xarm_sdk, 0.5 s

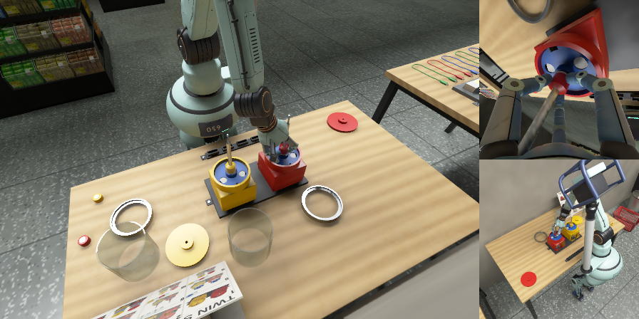R 357 141 157, -4 47 -88, -84 -49 -22, 27, tips 0 -21 145, 19 10 144, -18 11 145. Base. Camera 793 -185 718, -61 24 -76, 39 92 -3
arm.set_servo_cartesian([356.7, 140.6, 157.3, -165.7, 24.5, -53.6])
arm.set_gripper_position(159)
arm.move_thumb(0.0, -21.0, 145.2)
arm.move_index(19.1, 9.6, 144.5)
arm.move_middle(-18.3, 11.3, 145.1)
base.move(0.0, 0.0, 0.0)

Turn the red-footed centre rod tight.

arm.set_servo_cartesian([356.4, 139.9, 159.4, -165.1, 25.3, -59.7])
arm.set_gripper_position(70)
arm.move_thumb(0.0, 5.8, 129.3)
arm.move_index(-13.9, -3.5, 124.5)
arm.move_middle(10.8, -12.7, 121.1)
base.move(-0.2, 0.1, 0.0)
